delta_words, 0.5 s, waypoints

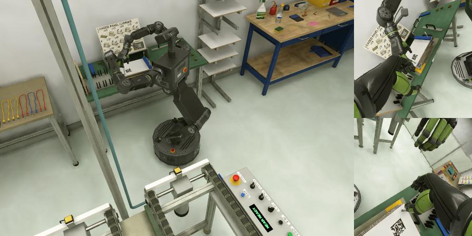R -474 1356 1923, -2 100 0, -54 -1 -84, 51, tips 15 14 124, 21 79 125, 4 80 125, -12 80 122, -28 82 110. L -478 1275 1753, 0 100 0, -14 0 -99, 50, tips 15 -15 124, 21 -79 125, 4 -79 125, -12 -80 122, -28 -82 109. Base. Camera 2442, -1 73 68, 100 1 0

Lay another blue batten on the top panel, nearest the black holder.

R right 62 up 4 away 92 tipnear 2 cw 27 tipright 1t500500500m500500500l500500500 L right 1 up 1 away 1 close 1t500500500r500500500l500500500 B500500500
